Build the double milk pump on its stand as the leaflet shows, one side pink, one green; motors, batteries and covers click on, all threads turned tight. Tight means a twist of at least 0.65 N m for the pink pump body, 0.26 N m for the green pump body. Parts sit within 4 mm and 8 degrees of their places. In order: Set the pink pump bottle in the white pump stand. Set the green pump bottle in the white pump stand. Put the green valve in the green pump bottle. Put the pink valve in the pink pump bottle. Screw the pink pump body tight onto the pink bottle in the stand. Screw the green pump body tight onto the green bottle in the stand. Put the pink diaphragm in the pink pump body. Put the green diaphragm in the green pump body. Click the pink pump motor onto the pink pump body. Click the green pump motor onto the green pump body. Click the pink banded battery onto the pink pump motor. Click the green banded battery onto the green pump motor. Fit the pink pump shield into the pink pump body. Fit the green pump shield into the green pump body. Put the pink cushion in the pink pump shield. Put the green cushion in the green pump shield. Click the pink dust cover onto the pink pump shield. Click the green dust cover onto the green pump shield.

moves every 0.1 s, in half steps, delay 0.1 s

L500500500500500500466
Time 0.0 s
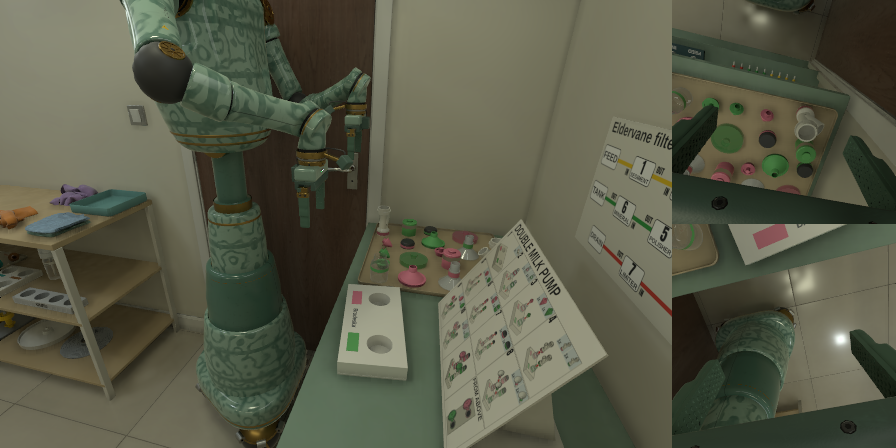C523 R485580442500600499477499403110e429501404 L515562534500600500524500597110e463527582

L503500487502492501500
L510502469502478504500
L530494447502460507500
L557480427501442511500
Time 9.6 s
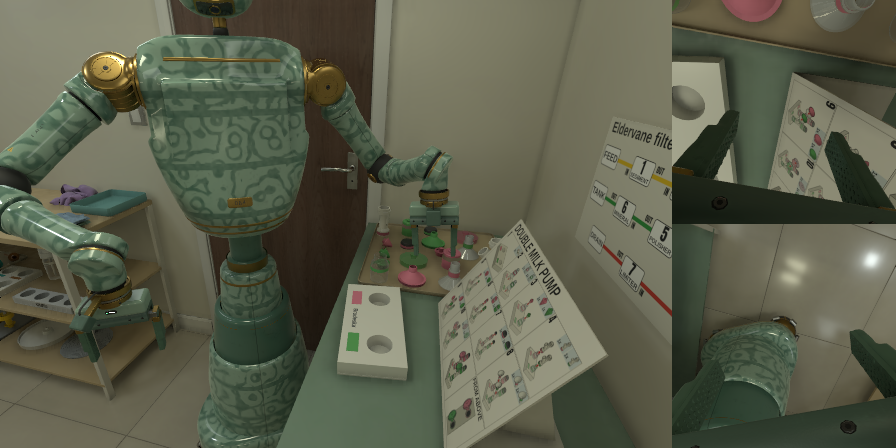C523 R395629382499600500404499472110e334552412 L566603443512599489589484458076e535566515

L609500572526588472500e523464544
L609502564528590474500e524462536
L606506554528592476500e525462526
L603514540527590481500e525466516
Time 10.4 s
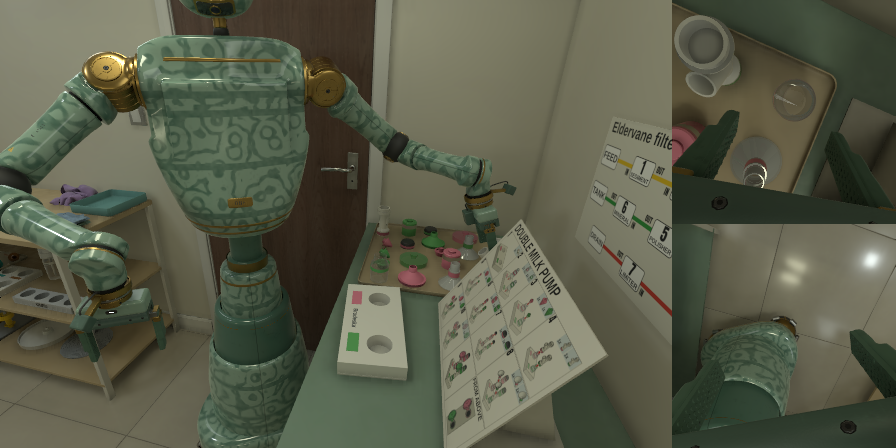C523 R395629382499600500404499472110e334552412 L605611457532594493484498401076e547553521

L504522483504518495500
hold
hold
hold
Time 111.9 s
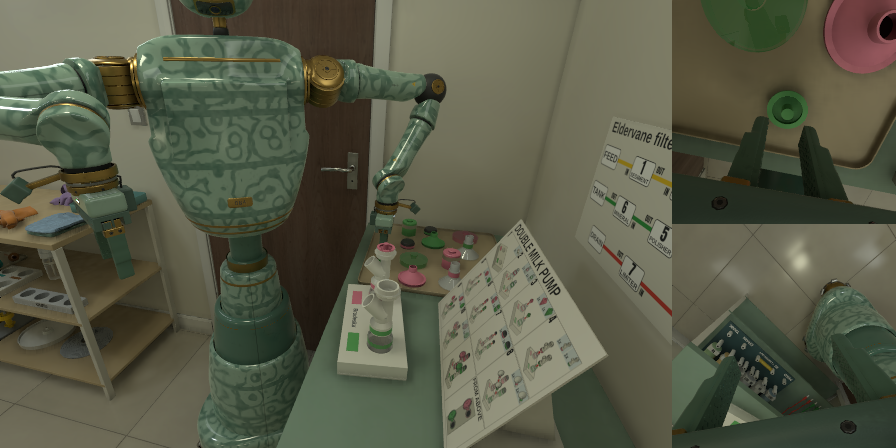C523 R411572371501600499428501569080e341511390 L536627486500600500476500403028e565511515

L502544494
L504548495
L503536497
L500520500
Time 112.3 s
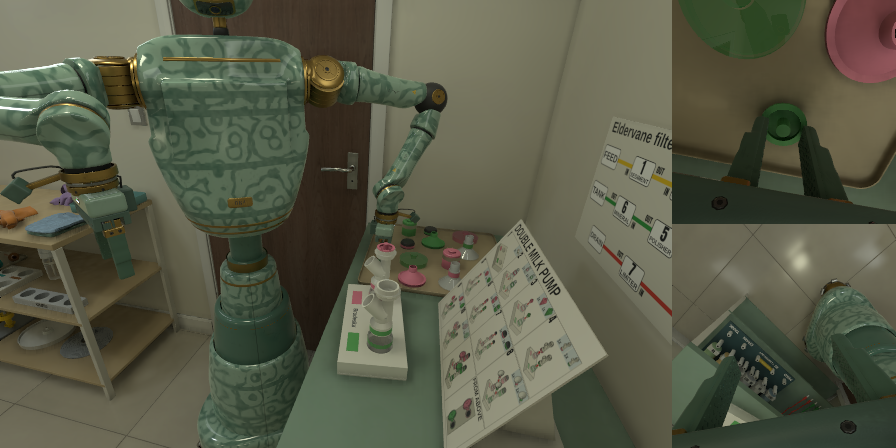C523 R411572371501600499428501569080e341511390 L537636485500600500477500403028e566519510

hold
hold
hold
L500500500501500498479
hold
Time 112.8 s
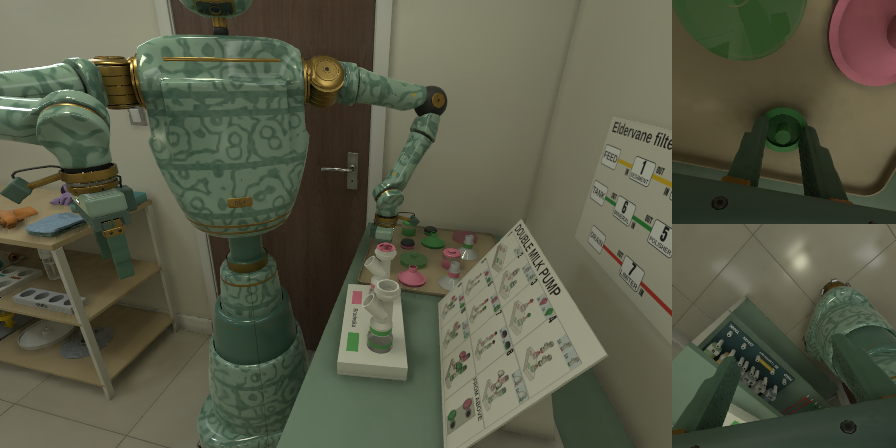C523 R411572371501600499428501569080e341511390 L537637485500600500477500403025e565519509

hold
L500498500
hold
hold
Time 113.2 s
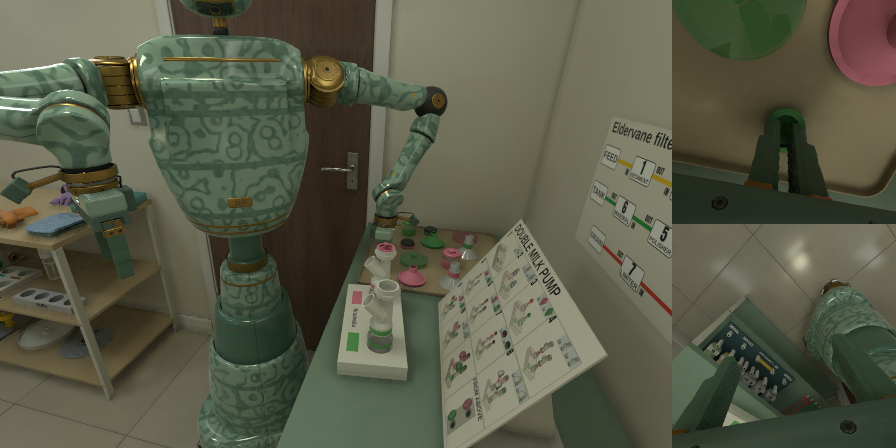C523 R411572371501600499428501569080e341511390 L537637485501600500477500403008e565519509

L500498500
L500488500
L501474496498500499500
L511456472492506494500
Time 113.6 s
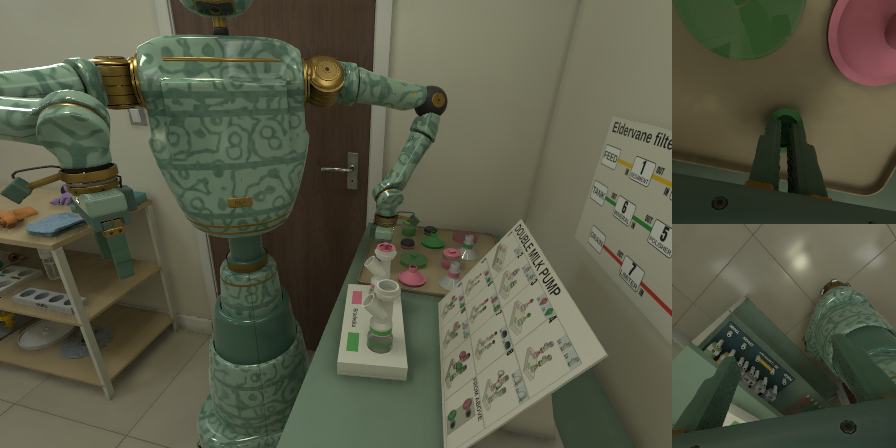C523 R411572371501600499428501569080e341511390 L537635485501600500477500403008e566517510

L524444444488512487500
L533440415489518482500
L537438395490522481500
L535438385493524484500
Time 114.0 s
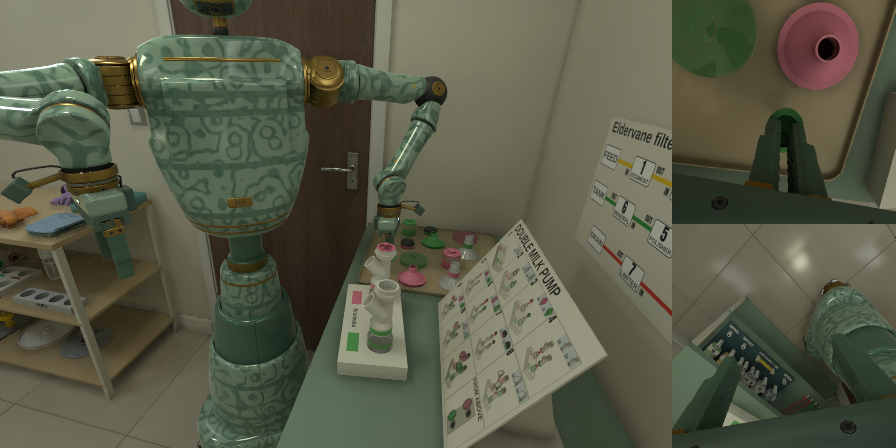C523 R410572371501600499428501569080e341511390 L542623471511599492467496406008e566513512

L530436384497526485500
L521432386502528488500
L512430387505530494500
L502428389508530497500e506510437
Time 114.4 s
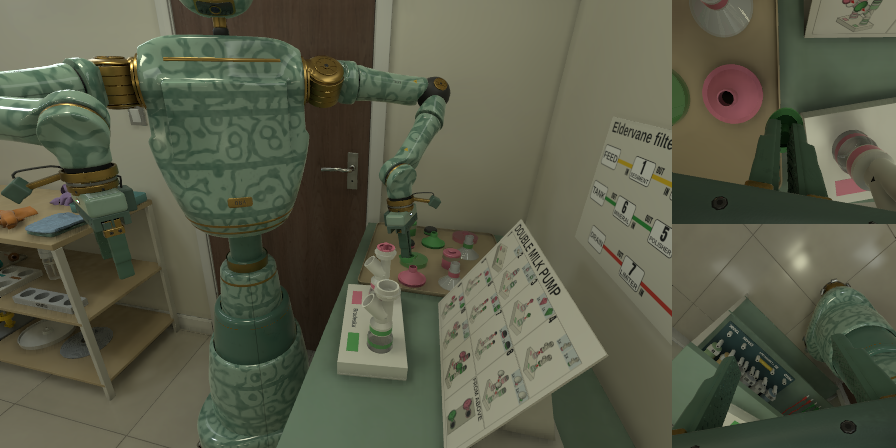C523 R411572371501600499428501569080e341511390 L548608447518598489448500414008e567515505

L493426394511530499500e505504423
L478424397514528502500e501506412
L460428403516526506500e495504401
L441436403514520512500e486504390
